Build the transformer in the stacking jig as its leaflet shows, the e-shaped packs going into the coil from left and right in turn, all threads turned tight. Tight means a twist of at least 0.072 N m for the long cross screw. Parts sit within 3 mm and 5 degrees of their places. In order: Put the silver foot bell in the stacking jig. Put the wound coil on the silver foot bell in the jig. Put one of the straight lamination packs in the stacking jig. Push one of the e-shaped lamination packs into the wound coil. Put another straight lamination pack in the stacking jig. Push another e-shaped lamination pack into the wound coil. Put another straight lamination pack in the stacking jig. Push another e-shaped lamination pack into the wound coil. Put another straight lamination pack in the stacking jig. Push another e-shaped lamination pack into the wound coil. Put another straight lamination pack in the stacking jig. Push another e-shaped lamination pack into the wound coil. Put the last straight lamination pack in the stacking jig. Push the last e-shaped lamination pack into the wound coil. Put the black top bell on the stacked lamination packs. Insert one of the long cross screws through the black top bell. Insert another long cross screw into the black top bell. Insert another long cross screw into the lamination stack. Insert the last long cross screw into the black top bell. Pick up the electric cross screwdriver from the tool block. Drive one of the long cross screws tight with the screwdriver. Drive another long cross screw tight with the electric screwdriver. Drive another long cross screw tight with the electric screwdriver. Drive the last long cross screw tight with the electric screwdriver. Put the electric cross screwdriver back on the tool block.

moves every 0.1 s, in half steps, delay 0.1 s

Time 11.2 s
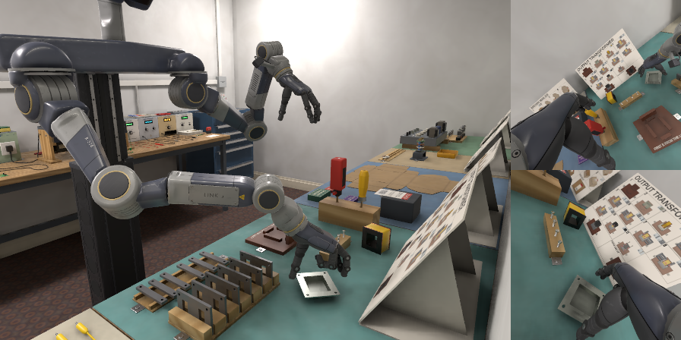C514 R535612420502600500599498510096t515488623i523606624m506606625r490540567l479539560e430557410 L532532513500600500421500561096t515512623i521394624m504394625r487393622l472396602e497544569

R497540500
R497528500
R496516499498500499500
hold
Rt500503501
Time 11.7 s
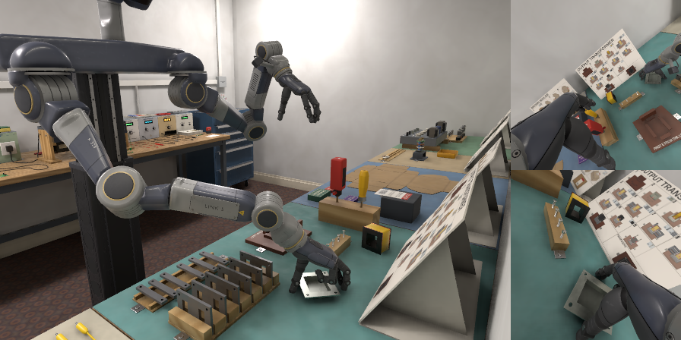C514 R535620421504600500599496510096t515486622i523606624m506605625r490540567l479539560e431558413 L532531513500600500421500561096t515512623i521394624m504394625r487393622l472396602e497544569

Rm500502500
R493512499t500507502i500496501m500497500
R493504499t500509503i500494502m500496501r500500499
R493494499t500520505i500489503m500490501r500500497l501501498
R496488499t501531505i500486503m500484501l501500497
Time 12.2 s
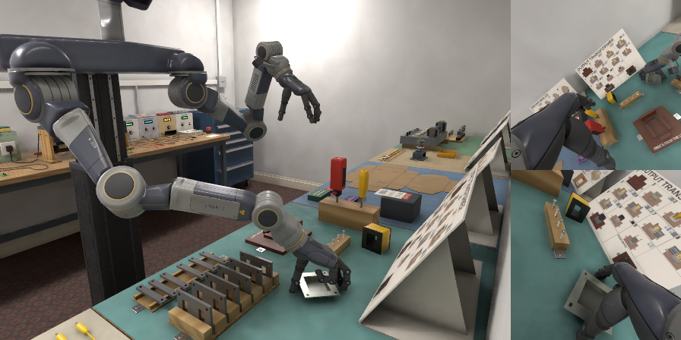C514 R535620421503600500599497510096t515488623i523601626m506604625r490540566l479539560e430558413 L532532513500600500421500561096t515512623i521394624m504394625r487393622l472396602e497544569

R496482499t501529504i500487502m500486500r500500497l501500497
R496486499t500491498i500507498m500506500r500500502l500500502
Rt500486497i500507498m500510500r500500502l500500502
Rt501485496i500507498m500511499r500500502
Rt500495498i500502499m500503499r500500501l500500501
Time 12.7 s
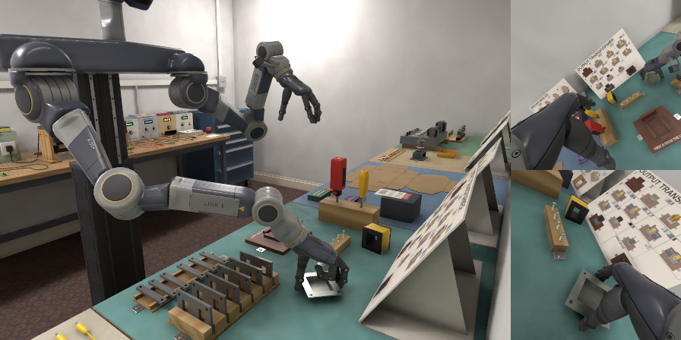C514 R535618421503600500599497510089t515496625i524600626m506599626r490540565l479539559e430558412 L532532513500600500421500561096t515512623i521394624m504394625r487393622l472396602e497544569

Rt500501500i500499500
Rm500498500
R500498500m500499500
R504496501
hold
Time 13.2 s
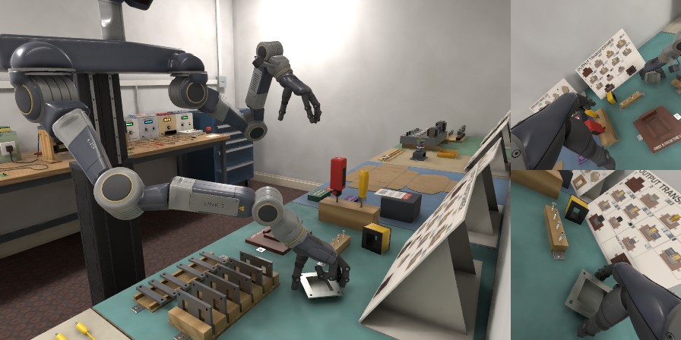C514 R535618420503600500599497510094t515492624i524601625m506601625r490540566l479539560e431558413 L532532513500600500421500561096t515512623i521394624m504394625r487393622l472396602e497544569

hold
hold
Rt500506500i500494500m500495500
hold
Rt500505500i500495500m500495500
Rt500505500i500495500m500495500
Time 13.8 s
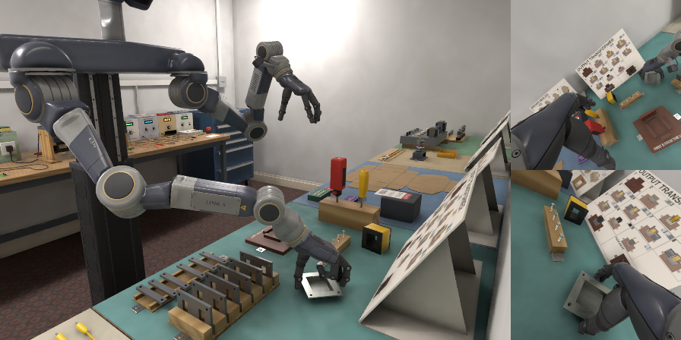C514 R536617421503600500599497510085t515497624i524596625m506598625r490540566l479539560e431558413 L532532513500600500421500561096t515512623i521394624m504394625r487393622l472396602e497544569

Rt500506500i500495500m500495500
Rt500501500i500495500m500495500
Rt500502500i500499500m500499500
Rt500516501i500493501m500494500r500500498l500500498
Rt501529499i499488500m500489499r500500497
Rt502536497i499483500m500484498r500500497l501500497
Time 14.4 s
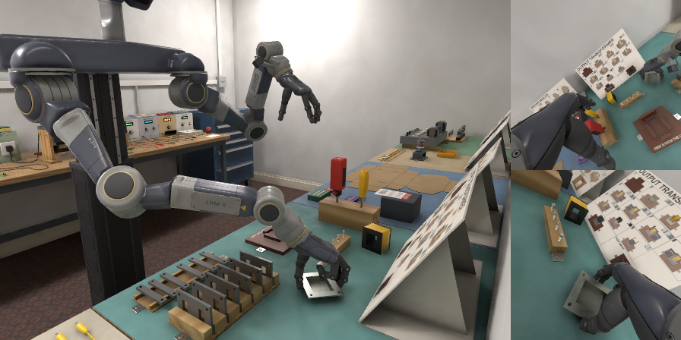C514 R536617421503600500599497510076t515501624i524592625m506592625r490540565l479539559e431558413 L532532513500600500421500561096t515512623i521394624m504394625r487393622l472396602e497544569

R497494500r500500497
R497482500i499482500m500483498r500500497l501501497
R498474499r500500497
Rt502534496r500500497l500500498
R497492500m499483498r500500497l500500498
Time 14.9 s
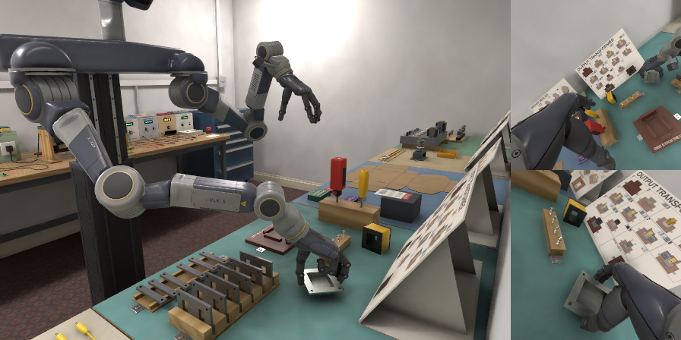C514 R536614420503600500599497510074t515503625i524591625m507592625r490540560l479540555e431557412 L532532513500600500421500561096t515512623i521394624m504394625r487393622l472396602e497544569

hold
Rr500501498l500501498
R496490502
R496468505
R494444511500498500500r499501499l500501499
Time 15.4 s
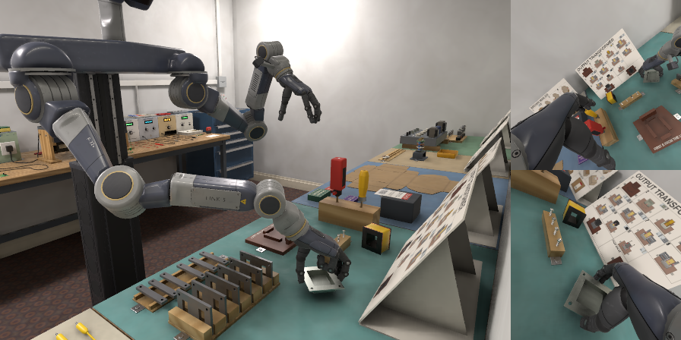C514 R536612421503600500599497510074t515503624i524592625m506592625r490541557l479541552e430557411 L532532513500600500421500561096t515512623i521394624m504394625r487393622l472396602e497544569

R489420527500494500500
R483418548500486500500
R475444577500474500500r500502499
R469476602500464500500
R466494613502460501500e505506514
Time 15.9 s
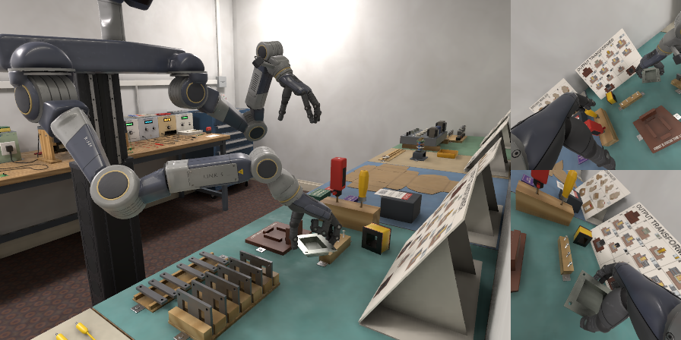C514 R532596434503600500597497525074t515503624i524592625m506592625r490543556l478542551e430557410 L532532513500600500421500561096t515512623i521394624m504394625r487393622l472396602e497544569

R467498611502460501500e508502516
R468498609500460500500e513500523
R467498611500460500500e515500527
R465498610502460501500e519498530
R467500608502462501500e523496533
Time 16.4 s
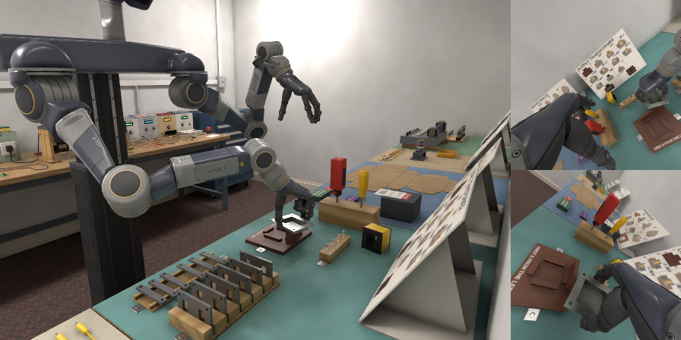C514 R523596465503600501581497559074t515503624i524592625m506592625r490543556l478542551e432558415 L532532513500600500421500561096t515512623i521394624m504394625r487393622l472396602e497544569

R470504604500464500500e523492536
R472516592500470500500
R477534566500480500500
R485548539502490501500
R491544521
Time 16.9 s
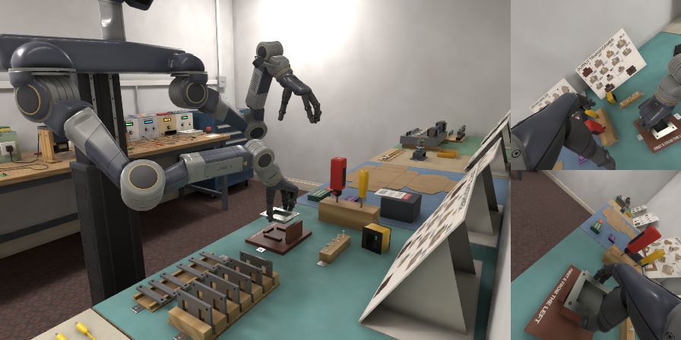C514 R517602488501600501562498578074t515503624i524592625m506592625r490543556l478542551e436558424 L532532513500600500421500561096t515512623i521394624m504394625r487393622l472396602e497544569

R494532511501500498500
R496518505
R496508502
hold
hold
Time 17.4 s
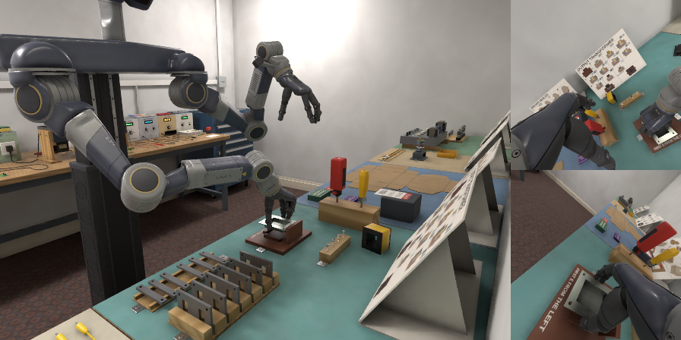C514 R516609491501600502562497579074t515503624i524592625m506592625r490543556l478542551e435560427 L532532513500600500421500561096t515512623i521394624m504394625r487393622l472396602e497544569

R499498492499502507500
R498500486499502514500
R499504489499502512500
R496508495
R497506498
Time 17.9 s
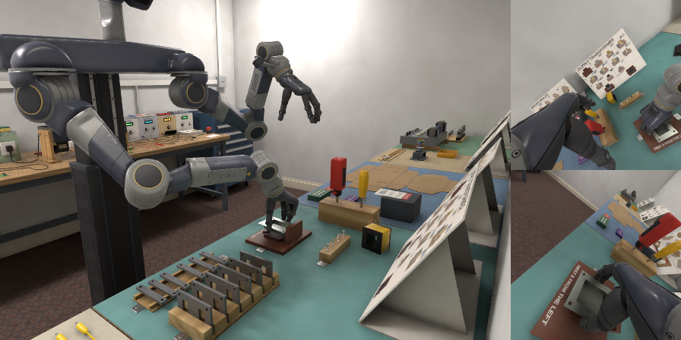C514 R516610489494600501563503578074t515503624i524592625m506592625r490543556l478542551e437558428 L532532513500600500421500561096t515512623i521394624m504394625r487393622l472396602e497544569

R497504500
R500502500
R504500501
R507496501
R504496501
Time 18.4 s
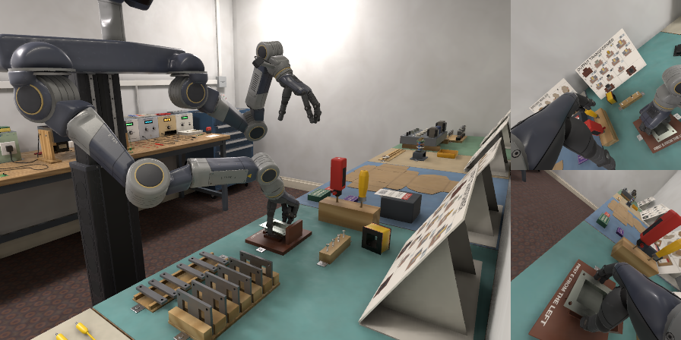C514 R517611489494600501563503578074t515503624i524592625m506592625r490543556l478542551e438558429 L532532513500600500421500561096t515512623i521394624m504394625r487393622l472396602e497544569

R498500499499500494500
R496502499500500490500
R494504498501500488500
R494506498501500488500
R493506499
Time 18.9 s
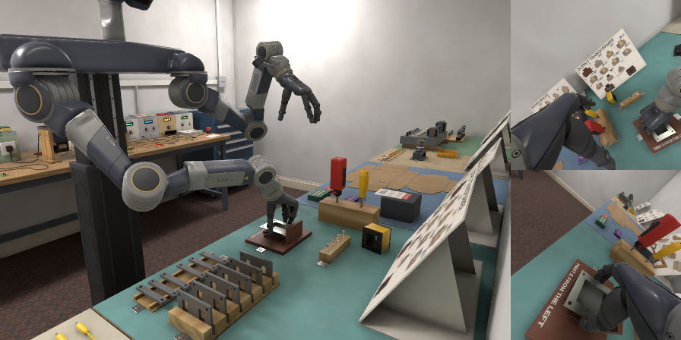C514 R517612489501600502563498578074t516503624i524591625m506592625r490543556l478542551e436560428 L532532513500600500421500561096t515512623i521394624m504394625r487393622l472396602e497544569

R494504501
R494504501501500498500
R494504501
R496502499
hold
